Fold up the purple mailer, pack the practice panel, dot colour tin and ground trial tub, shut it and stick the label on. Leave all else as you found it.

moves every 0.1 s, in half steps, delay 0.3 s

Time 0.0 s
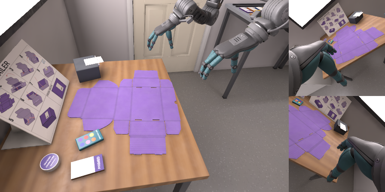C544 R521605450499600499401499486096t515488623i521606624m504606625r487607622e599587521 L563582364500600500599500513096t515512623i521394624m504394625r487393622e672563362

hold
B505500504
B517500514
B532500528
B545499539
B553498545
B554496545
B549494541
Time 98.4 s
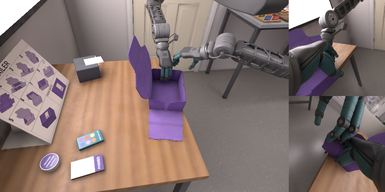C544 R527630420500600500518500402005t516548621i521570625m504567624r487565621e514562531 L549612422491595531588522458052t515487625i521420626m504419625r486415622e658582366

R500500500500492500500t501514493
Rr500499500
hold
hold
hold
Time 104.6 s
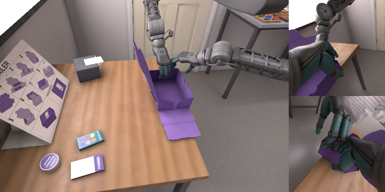C544 R523625418500600500529500404032t515523624i521570625m504570625r487571622e511557528 L546617420485594532586528458053t515487625i521420626m504419625r487418622e658582366

R481432519497518501500
R481456531494520499500 Lm497499503r500498501
R489486526494514499500 Lr500498501
R495512511 L503536499
R498522499 Lr501499501
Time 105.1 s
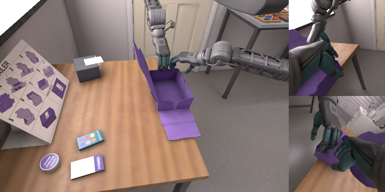C544 R521613420500600498519498402032t515523624i521570625m504570625r487571622e510553533 L545617420485594532586528458053t515487625i521420626m504419625r486418622e658582366

R498524499e500502493
R501524503
R500530507m500503502 L504532500
R500530507m499504502 L504518500r501499501
Ri500504502m499505503 L504500500m496499504r501499500
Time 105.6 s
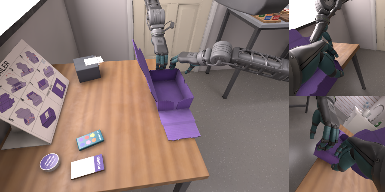C544 R520615422500600495515495401029t515523624i521568624m504567624r487571622e511554537 L545617420485594532586528458053t515487625i521420626m505419625r487418622e658582366

Ri501505502m499507504 L502484501e486510503
Ri501506502 L503472495r501500500
Ri501506502m499508504 L514468466m498498501r500501500
R499530509i501506502m499508504 L531474434m501499499
Ri500506502m499508504 L540478419501498498500m502499498r500501499
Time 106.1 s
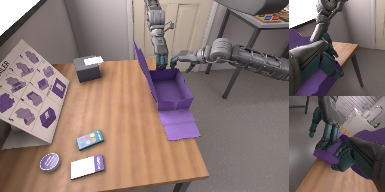C544 R520615421501600493515493401029t515524624i521568624m504567623r487571622e511554537 L546614419490595531588523458053t515487625i521420626m501418629r488418622e656583366

Rm499509504 L540480419m503500498e548428459
Ri500507502m499510505 L539480421m502502498e548432471
L536482426
Rm499510505 L522488453498500499500
Ri500507502 Lm500501499
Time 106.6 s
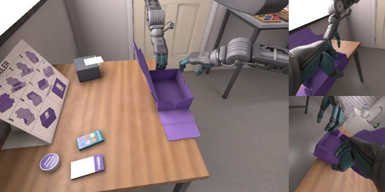C544 R520615422501600493515493401030t515524624i521569625m504568624r487571622e511554537 L555607399490594531588523459053t515487625i521420626m503418627r487419621e668565354

Rm499512505
Ri500508502 L502502501
Rm499512505
hold
Ri501508501
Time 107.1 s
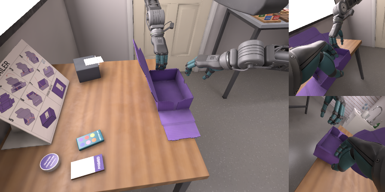C544 R520615422500600493515493401030t515524624i521569626m504568625r487571622e511554537 L558606393491595531588522459052t515487625i521420626m504420625r487419621e671561353

R501528506t500495500i501513500m498518504r500505500 L504502498503496499500
R501514506t500490500i501520499m498524503r500510500 L509508482510484495500
R501496506i500520498m498527503 L514514466520470491500
R502478501i499503499m499527502 L515518460524464491500
R503464495504502500500i499494500m501500499 L515518460526464492500
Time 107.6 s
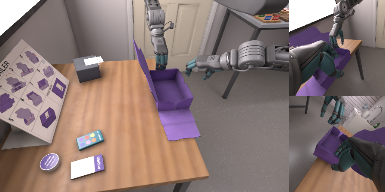C544 R520615422500600494515494401042t515520624i522581626m504571625r487575622e511554538 L558607392490594533591522464052t515487625i521420626m504420625r487419621e673561355

R507474485507512500500i500491500m501488498 L512518461529464492500
R513490471509524501500i500495500m501486498 L513518459529464492500
R519496462509530501500m501491499 L513518459528464493500
R520496463509532501500 L514518462526464495500
R518498464509532501500 L511518462528464496500
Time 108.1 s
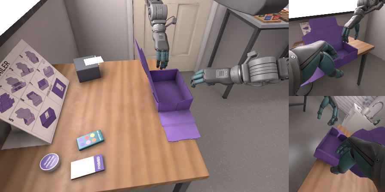C544 R521609421500600499509499400055t515514624i521581625m503586626r487580622e509552536 L561610383484585550598519498052t515487625i521420626m504420625r487419621e680563365

R516498463510532499500 L511518462530464497500
R517502461510532499500 L511518460529466499500
R516510463508530498500 L511518460529466499500
R512538472506522499500e515518457 L508518460531464500500
R508568484504514500500e518524471 L507518462529466502500
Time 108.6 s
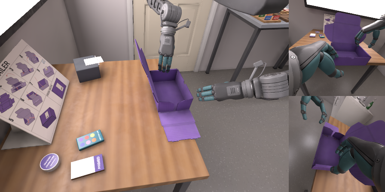C544 R526609411502600507479508403052t515513624i521580625m504580626r487580622e510556522 L564614373468570564593510535052t515487625i521420626m504420625r487419621e685566377

R504586493e523532486 L509516463528466503500
R504586498500502500500e522532495 L510518461530466504500
R502562501 L508526465530466504500
R500534500 L502538473529468506500
R498518499 L496562502518480504500
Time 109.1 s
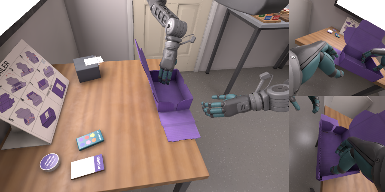C544 R529626405504599512464512407052t515513624i521580625m504580626r487580622e516564511 L566618361443548567574496567052t515487625i521420626m504420625r487419621e686571389

R499516502 L492584532508492502500
L490594548
R501512506m500502500 L491590549
Rm499503500 L496554530e481518519
Ri500503501 L498518511
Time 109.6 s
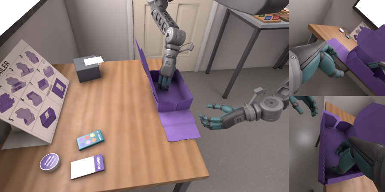C544 R529631405504599510464511407050t515514624i521579625m504578625r487580622e517566511 L564636363431536563563487576052t515487625i521420626m504420625r487419621e678581402

hold
Rm500503501
Ri500504501 L500500500
R501514506i500505501 L484500495
R500518504 L469500490
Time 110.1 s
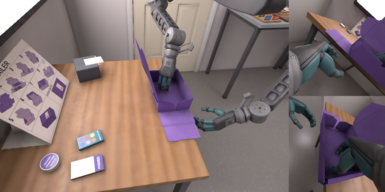C544 R529631405504599509464510407051t515514624i521578625m504580625r487580622e517566512 L563643367431537563563487576052t515487625i521420626m504420625r487419621e675583404

Ri500505500 L461500488499500502500
Ri500507500 L463498487
R502518508 L477484488
Ri500508501 L494472487
Ri500509501 L503464488497504498500
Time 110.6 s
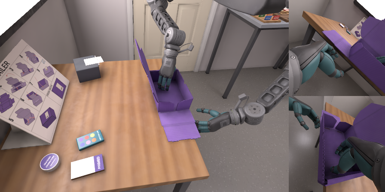C544 R528631404504600509465510407050t515514624i521577625m504580625r487580622e517566512 L557643365431536563563488576052t515487625i521420626m504420625r487419621e672586401

L503462488492510498500i501500500
Ri500509500 L499464486484518495500
Ri500509500 L496468483481524493500
Ri500510500m501501501 L493472484479528492500
L493474489480528495500
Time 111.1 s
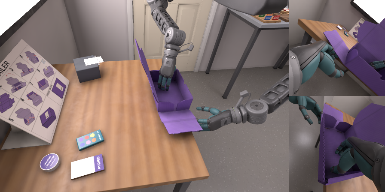C544 R528631405504600509465509407051t515514624i521578625m504581625r487580622e517567512 L555635362435540564567490574052t515487625i520420626m504420625r487419621e673584395

L493478493480530495500
L494480494480530495500
Ri500510501m501500502 L494478494479530496500
L493476493479530496500e487478445
Ri500511501 L493462489479530496500e487472441
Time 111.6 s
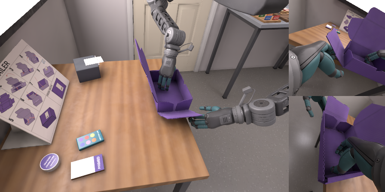C544 R528631405503600509464509407052t515514624i521579625m504582625r487580622e517567512 L554629359456557570584498555052t515487625i521420625m504420625r487419621e673579378

Rm500500501 L493446481478532501500e485470441
Rm500500501 L491446485476538504500e476478448
L490458489477542507500e470484453
Ri500511500m500500501 L490470494479542511500
L490476496480542514500i501499499
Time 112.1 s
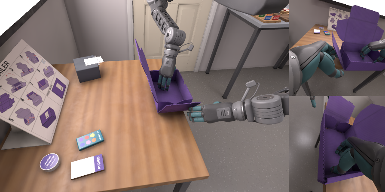C544 R528631404503600509464509407052t515514624i521579626m504581626r487580622e517566512 L553620355477572566596505528052t515487625i521420625m504420625r487419621e670572363

Ri500512499 L490482496480542514500
L491486499481542516500
Rm500499500 L490488501482542517500
Ri500508500 L491490504482542517500i500499501
L488490504484544518500
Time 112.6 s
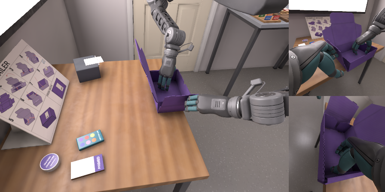C544 R528631404503600509465509407053t515514624i521582625m504581626r487580622e517566512 L550613353493583556598517486052t515487625i521420625m504420625r487419621e660570353

Ri500506501 L487492506487544518500
L485494509487542518500
Ri500505501 L484496511486542519500
Ri500505500 L481496512487542520500
Ri500504500 L481496512490544520500
